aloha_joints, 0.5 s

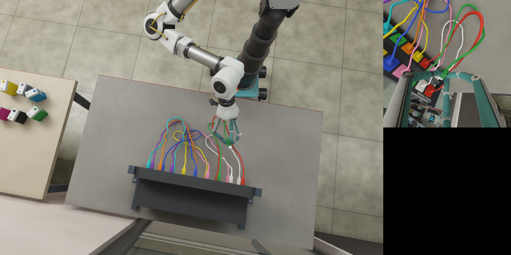R joints 19 49 -43 130 25 -74 -49, 553 -179 172, 57 18 -80, -31 95 -1, 7, tips 0 -19 198, 2 2 197, -7 2 198. Torso joints 543. Base. Camera 713 -331 1218, -20 -1 -98, -3 100 0
[0.333, 0.851, -0.756, 2.273, 0.439, -1.295, -0.862, 0.04, 0.000, -0.019, 0.198, 0.002, 0.002, 0.197, -0.007, 0.002, 0.198, 0.543, 0.000, 0.000, 0.000]

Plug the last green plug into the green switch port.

[0.376, 0.906, -0.621, 2.144, 0.469, -1.355, -0.710, 0.06, 0.000, 0.002, 0.191, -0.006, -0.015, 0.190, 0.004, -0.014, 0.191, 0.543, 0.000, 0.000, 0.000]
